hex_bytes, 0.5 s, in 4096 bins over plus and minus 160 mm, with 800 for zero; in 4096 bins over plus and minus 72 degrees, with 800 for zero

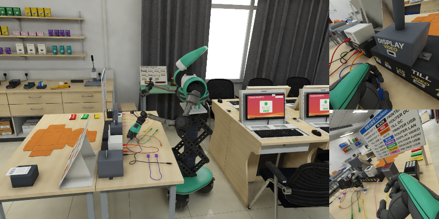R -175 718 2311, 27 40 -87, -96 0 -30, 10, tips 17 30 106, 17 65 108, 7 43 74, -10 40 66, -21 39 59. L -264 915 1777, -34 93 13, 34 0 94, 13, tips 18 -27 106, 17 -67 107, 7 -44 75, -10 -40 66, -22 -39 60. Base. Camera 934, 1 35 94, 100 -3 0

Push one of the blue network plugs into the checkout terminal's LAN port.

800800800800800800E6A80080080080080080080080080080080080080080080079A8607B765F864BA1DCB800800800800800800800800800800800800800800800800800800
